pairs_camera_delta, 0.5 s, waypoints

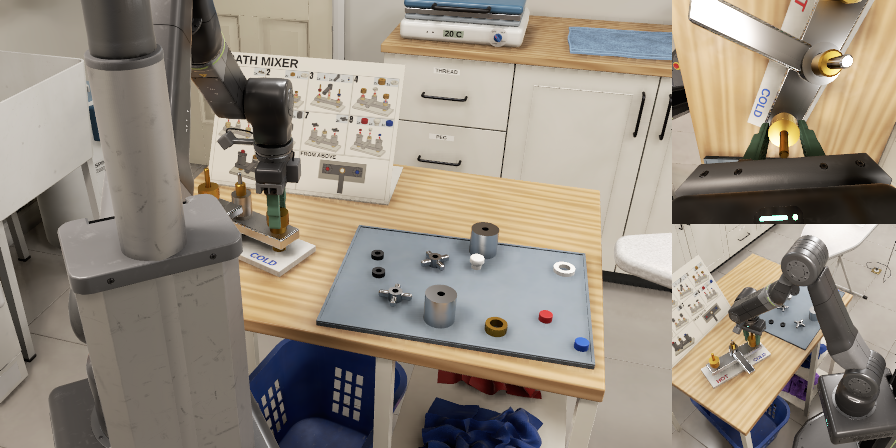R -108 -16 1304, 1 86 51, 13 -51 85, 40. Base. Camera 737, 0 -86 -51

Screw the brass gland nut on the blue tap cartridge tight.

position x=+0 y=+0 z=+0 rotation rx=+0.4 ry=+54.1 rz=+32.4 grip=-6 | base forward=+0 left=+0 turn_left=+0.0
